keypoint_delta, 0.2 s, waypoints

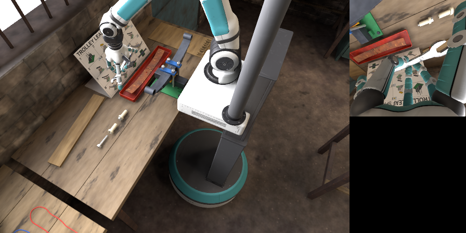R -253 820 779, -4 100 6, -97 -5 22, 20, tips 0 -9 147, 112 -37 129, 11 20 151, -11 20 151, -112 -37 129. Base. Camera 1923, 0 85 53, 100 0 0

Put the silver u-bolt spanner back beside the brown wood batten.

R499500499486499503515500497t500510494i499500500m499493498r501492498l501500501 B501540501
